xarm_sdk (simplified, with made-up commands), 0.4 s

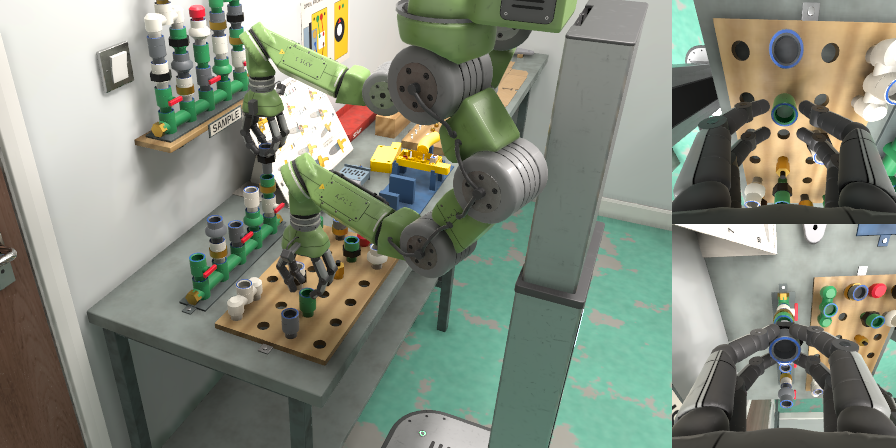R 604 -148 229, 0 0 -100, -100 0 0, 9, tips 19 -12 146, 18 14 145, -18 15 146, -18 -15 146. L 354 116 78, 0 0 -100, 100 0 0, 31, tips 18 24 146, 18 -24 146, -18 -24 146, -18 24 147. Base. Camera -179 1073 904, 37 -76 -53, -90 -44 0
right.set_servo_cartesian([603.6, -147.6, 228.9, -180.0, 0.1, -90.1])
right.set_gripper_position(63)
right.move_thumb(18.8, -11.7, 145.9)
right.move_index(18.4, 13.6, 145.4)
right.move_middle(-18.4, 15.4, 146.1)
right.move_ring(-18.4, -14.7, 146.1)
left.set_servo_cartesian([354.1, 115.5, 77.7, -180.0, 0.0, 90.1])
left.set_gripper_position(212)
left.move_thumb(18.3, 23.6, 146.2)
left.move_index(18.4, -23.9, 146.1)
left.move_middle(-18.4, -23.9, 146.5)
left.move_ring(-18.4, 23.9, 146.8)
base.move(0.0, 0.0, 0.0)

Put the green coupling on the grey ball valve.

right.set_servo_cartesian([603.6, -147.6, 229.1, -180.0, 0.1, -90.1])
right.set_gripper_position(0)
right.move_thumb(18.0, -3.6, 142.7)
right.move_index(19.4, 2.6, 141.4)
right.move_middle(-17.4, 0.4, 140.1)
right.move_ring(-17.4, 0.3, 139.1)
left.set_servo_cartesian([355.1, 115.2, 53.8, -180.0, 0.1, 90.1])
left.set_gripper_position(144)
left.move_thumb(18.3, 17.7, 146.2)
left.move_index(18.4, -18.4, 146.1)
left.move_middle(-18.4, -16.8, 146.5)
left.move_ring(-18.4, 16.7, 146.8)
